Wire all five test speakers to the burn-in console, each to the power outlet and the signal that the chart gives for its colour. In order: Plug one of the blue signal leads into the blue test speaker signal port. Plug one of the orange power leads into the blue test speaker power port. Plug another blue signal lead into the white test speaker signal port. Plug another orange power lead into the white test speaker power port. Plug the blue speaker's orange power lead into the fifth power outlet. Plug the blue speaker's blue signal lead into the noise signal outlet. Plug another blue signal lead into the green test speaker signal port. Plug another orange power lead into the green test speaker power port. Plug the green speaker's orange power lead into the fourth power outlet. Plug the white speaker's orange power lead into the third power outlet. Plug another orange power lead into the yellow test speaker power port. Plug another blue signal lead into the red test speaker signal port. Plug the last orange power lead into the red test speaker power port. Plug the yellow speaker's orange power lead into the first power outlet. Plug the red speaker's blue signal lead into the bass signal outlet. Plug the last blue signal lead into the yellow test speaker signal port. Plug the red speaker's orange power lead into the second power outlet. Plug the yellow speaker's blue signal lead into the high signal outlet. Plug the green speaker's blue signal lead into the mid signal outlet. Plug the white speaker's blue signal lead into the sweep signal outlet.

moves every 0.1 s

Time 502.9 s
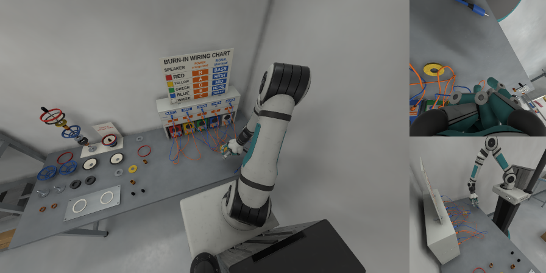C553 R539702359458590485412456484051t500544554i486508564m517523647r483523647l514501568e552553330

R538529474489472508500
R534526476490474507500
R528522479491477506500
R520516486494483504500
R511510492496489502500
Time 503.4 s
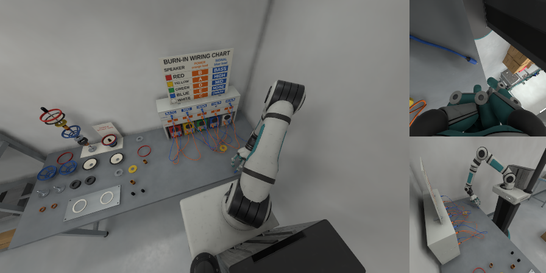C553 R555715347460579453432440458051t500544554i486508564m517523647r483523647l514501567e564571341

R504504496
R501501498
hold
hold
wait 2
R499499499
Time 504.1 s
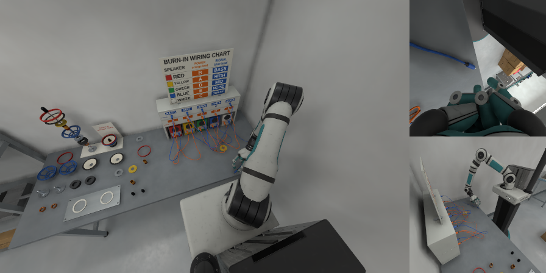C553 R556716346462578450434439456051t500544554i486508564m517523647r483523647l514501568e565573342

R498499499
hold
hold
R500500500
R501504500t500496516
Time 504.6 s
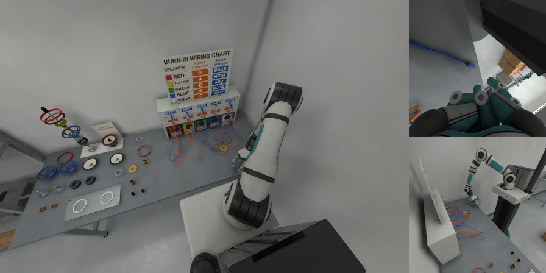C553 R556716346462578450434440456051t500544554i486508564m517523647r483523647l514501567e564573342

R502510501
R503517502500500501500
R503522503t500496517
R502521501
R501516500
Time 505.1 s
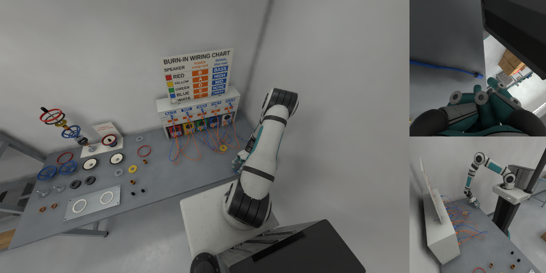C553 R557725347461577450434439456052t500544554i486508564m517523647r483523647l514501567e567581346

R501509499t500496516
R500505499
hold
hold
hold
Rm495493501r505494501
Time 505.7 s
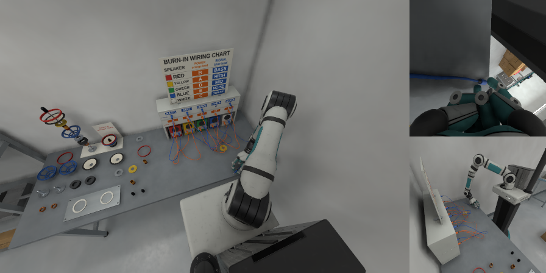C553 R557728348461578450434439456052t500544554i486508564m517523647r483523647l514501567e567584347

Rm492489496r508489496
Rm491489495r509489495
Rm490487493r510485492
Rm491489494r509485491
Rm490490493r508485490
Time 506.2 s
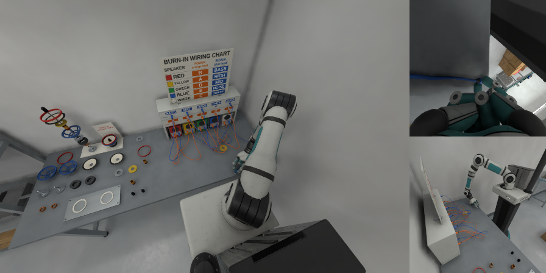C553 R557728348461577450435439456036t500545554i486507563m511510644r489515645l514501567e567584347

Rm489492493r509486490
Rr510487490
Rm490496495
Rr511489491
hold
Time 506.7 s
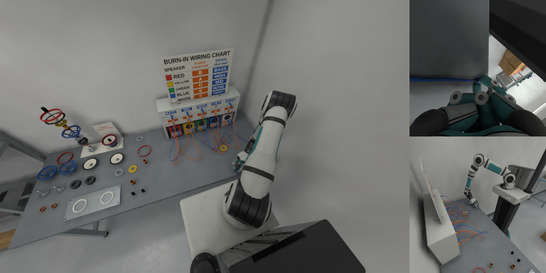C553 R557728348461577450435438456032t500545554i486507563m510506642r489511643l514501567e567584347

hold
R501499500
R501496500
R501488500500501499500
R500479500501503499500
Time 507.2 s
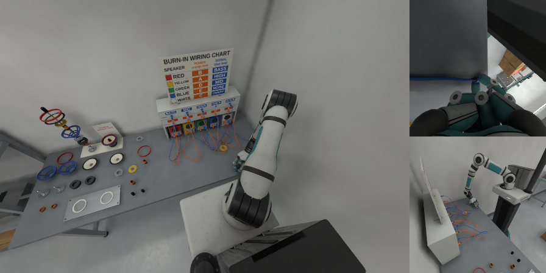C553 R557726348461578450434439456029t500545554i486507563m510502640r489507641l514501567e567582346

R500468504502510497500
R500460509503517495500
R500455514505526493500
R498453518506533491500
R496453523506537492500
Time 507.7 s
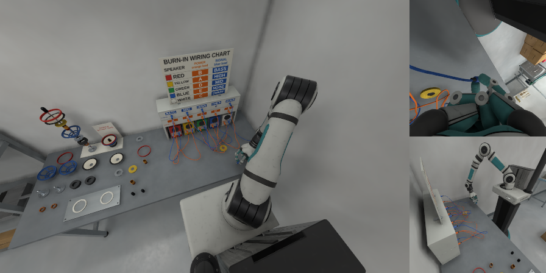C553 R557705355456585472416450481029t500545554i486507563m510501640r489507641l514501567e564560332

R493456527506537493500
R490461532506535494500
R487465535506533496500
R484468538505532499500
R484469539505532501500
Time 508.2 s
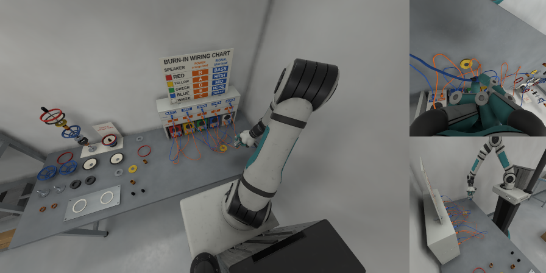C553 R551685374459591510415458532029t500545554i486507563m510501640r489507641l514501567e554543317

R483469540506531502500
R483470540506530503500
R481472540505529506500
R479474541504529508500
R477478543503528509500
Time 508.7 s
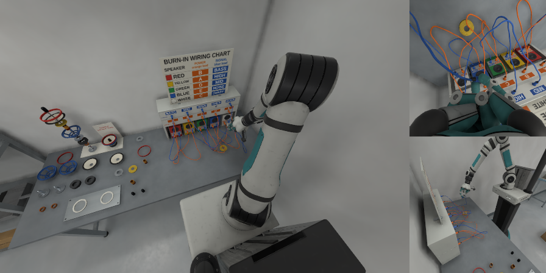C553 R542670396466586538448449568029t500545554i486507563m510501640r489507641l514501567e544538310

R476482543503527510500
R475489544502526512500
R474495543501525513500
R476501541499521511500
R480504537499517509500
